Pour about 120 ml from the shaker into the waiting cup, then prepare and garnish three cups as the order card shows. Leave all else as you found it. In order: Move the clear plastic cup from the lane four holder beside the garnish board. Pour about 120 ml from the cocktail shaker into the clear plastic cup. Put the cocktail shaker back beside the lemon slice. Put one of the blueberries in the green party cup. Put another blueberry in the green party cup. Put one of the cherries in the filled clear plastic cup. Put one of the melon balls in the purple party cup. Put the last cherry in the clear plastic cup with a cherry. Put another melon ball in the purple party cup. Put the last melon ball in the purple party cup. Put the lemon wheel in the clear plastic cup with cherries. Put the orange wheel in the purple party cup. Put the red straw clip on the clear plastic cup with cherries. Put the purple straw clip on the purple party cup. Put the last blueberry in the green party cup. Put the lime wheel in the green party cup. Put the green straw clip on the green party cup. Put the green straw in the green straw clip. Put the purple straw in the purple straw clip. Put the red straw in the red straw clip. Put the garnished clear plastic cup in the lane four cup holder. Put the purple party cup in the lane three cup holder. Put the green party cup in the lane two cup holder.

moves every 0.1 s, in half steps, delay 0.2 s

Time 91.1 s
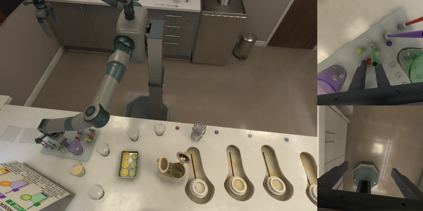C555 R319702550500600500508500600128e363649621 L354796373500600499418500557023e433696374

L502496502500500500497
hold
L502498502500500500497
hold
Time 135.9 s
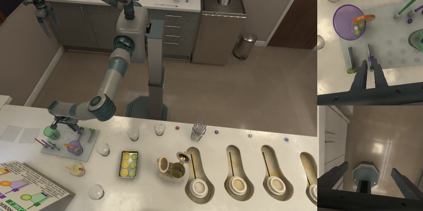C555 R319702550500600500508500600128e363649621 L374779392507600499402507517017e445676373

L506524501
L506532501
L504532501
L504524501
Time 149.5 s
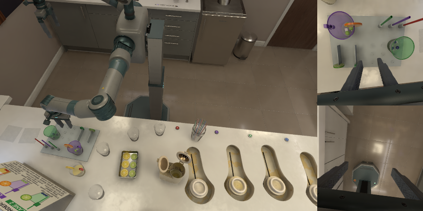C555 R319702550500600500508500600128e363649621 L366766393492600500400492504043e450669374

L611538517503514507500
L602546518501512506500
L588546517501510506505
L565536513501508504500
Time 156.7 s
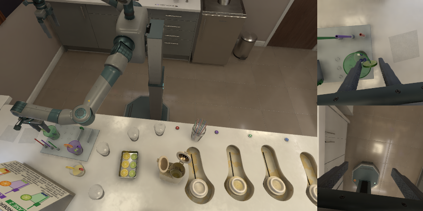C555 R319702550500600500508500600128e363649621 L321776389497600500400497510052e409713384

hold
L502488502
L502474502
L509456504
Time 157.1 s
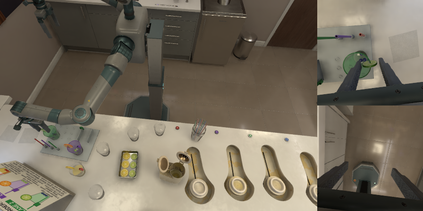C555 R319702550500600500508500600128e363649621 L321776389497600500400497510052e409713384

L525446507500500500497
L562454516498502498500
L597470523499504496492
L621486528499504494500
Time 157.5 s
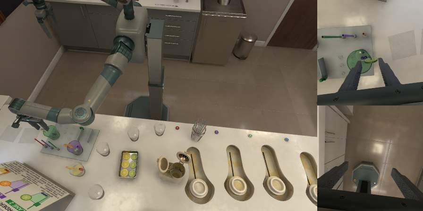C555 R318702550500600500508500600128e363649621 L325768390497600500401497510049e412709382

L625492528502504492492
L625498528502506492500
L623506528502506492491
L619520527502504492500
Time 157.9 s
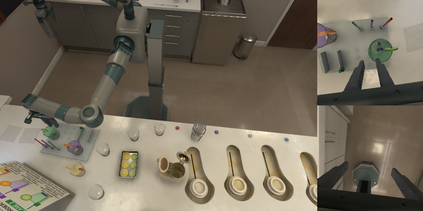C555 R319702549500600500508500600128e363649621 L349766395501600498401501513024e429697375

L613534526502504492497
L603546524501504494500
L592550522501504494497
L568542517
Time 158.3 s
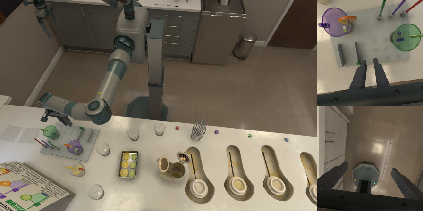C555 R319702550500600500508500600128e363649621 L366772398505600498401505516021e441681373

L547530511501502496500
L525514507
hold
hold
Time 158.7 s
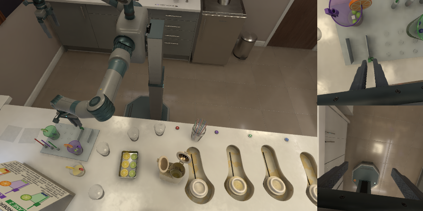C555 R319702550500600500508500600128e363649621 L376778400507600498402507517018e444676373

hold
L502504502
L502512502500500500497
L504526503
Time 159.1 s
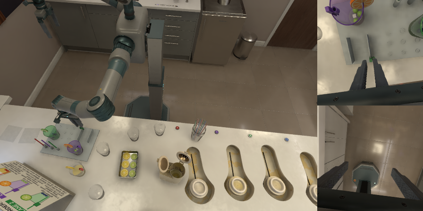C555 R319702550500600500508500600128e363649621 L376779401507600498402507517018e444676373

L504534503
L504532503
L502524500
L502512502
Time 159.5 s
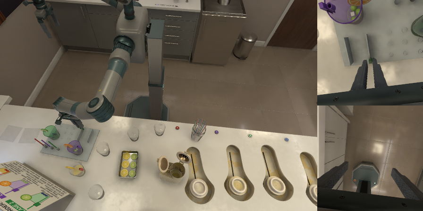C555 R319702550500600500508500600128e363649621 L376784401507600498402507517015e442679373

hold
hold
hold
L502496500500500500496
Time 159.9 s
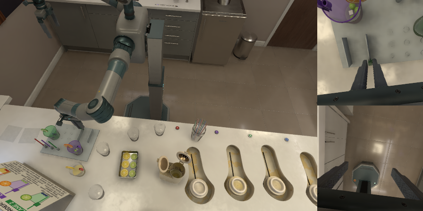C555 R319702550500600500508500600128e363649621 L376786401507600498402507517015e442680373

hold
L502498500500500500497
L504498503500500500497
hold
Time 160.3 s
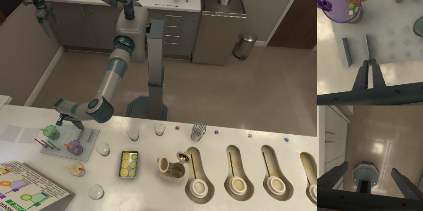C555 R319702550500600500508500600128e363649621 L376786401507600498402507517010e442680373

L502498502500500500497
L502498502
hold
L502492502
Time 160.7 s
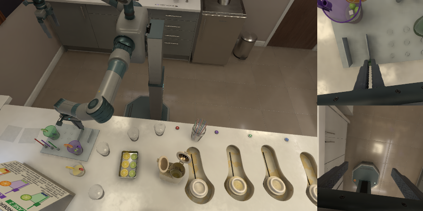C555 R319702550500600500508500600128e363649621 L376786401508600499402508517008e442680373

L502480502
L502458502
L502432502500500502500
L493416497499498504500e520474502
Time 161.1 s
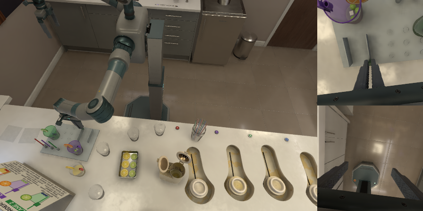C555 R319702549500600500508500600128e363649621 L376783401508600499402508517008e442679373

L474410489501498506500
L450426482502496509500
L430450472502496509500
L411474466502494511500
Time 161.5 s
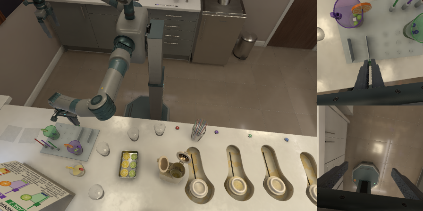C555 R319702550500600500508500600128e363649621 L372769399504600499401504516008e446674373

L396486459502494513500
L394492459501492515500
L400492460499494514500
L420494470500494512500
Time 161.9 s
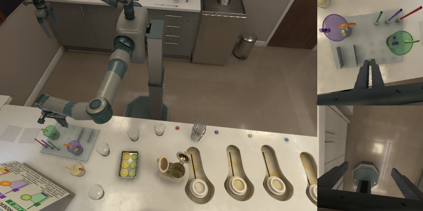C555 R318702549500600500508500600128e363649621 L354765392497600501401497512008e438685373

L443494479
L468494488499498506500
L485496495
hold
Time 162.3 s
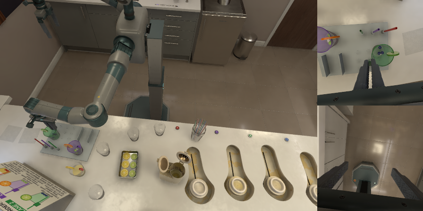C555 R319702550500600500508500600128e363649621 L342765387492600501401492509008e432694374

L502498502
hold
hold
L502504502
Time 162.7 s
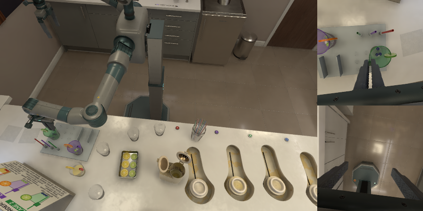C555 R319702550500600500508500600128e363649621 L341765387491600501401491509008e432694374

L502512502
L502524502
L500530502
L500532502
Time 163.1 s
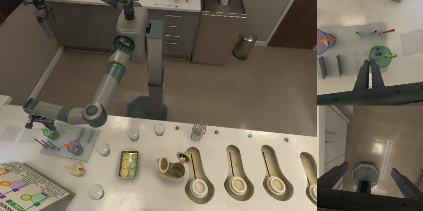C555 R319702550500600500508500600128e363649621 L341767387491600501401491509008e431695374

L500526502
L502514500
hold
hold
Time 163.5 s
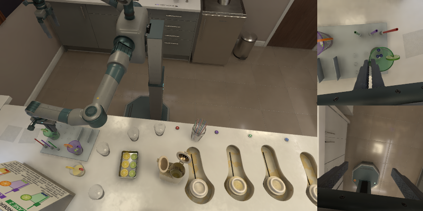C555 R319702549500600500508500600128e363649621 L340772387491600501401491509008e431697375

L504498503
hold
hold
hold
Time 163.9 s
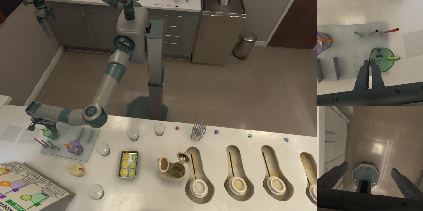C555 R319702550500600500508500600128e363649621 L340772387491600501401491509008e431697375

L502496502500500500509
hold
hold
hold
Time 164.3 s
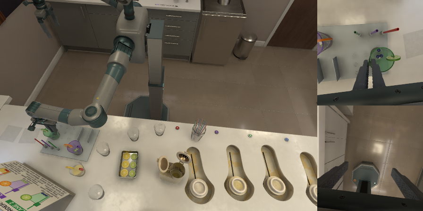C555 R319702550500600500508500600128e363649621 L340772387491600501401491509017e431697375

L504492501
L504484501
L505466493496500499500
L508444479492502498500
